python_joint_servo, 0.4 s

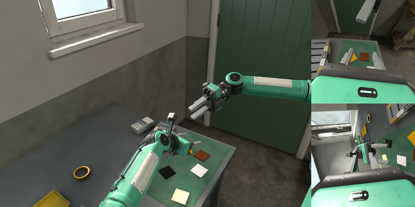R joints 68 100 -65 111 161 -50 12, 497 -421 214, 49 82 -29, -8 -29 -95, 36. L joints 89 -11 -94 70 133 -34 130, 490 -383 110, -25 -85 -47, -96 28 0, 61. Torso joints 422. Camera 258 248 685, 44 -73 -52, -87 -49 -5
right.servo_j([1.185, 1.744, -1.139, 1.937, 2.808, -0.875, 0.203])
right.gripper.move(0.036)
left.servo_j([1.561, -0.186, -1.640, 1.225, 2.326, -0.594, 2.269])
left.gripper.move(0.061)
torso.move(0.422)

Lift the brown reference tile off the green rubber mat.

right.servo_j([1.195, 1.790, -1.143, 1.907, 2.843, -0.945, 0.175])
left.servo_j([1.582, -0.317, -1.762, 1.149, 2.265, -0.571, 2.374])
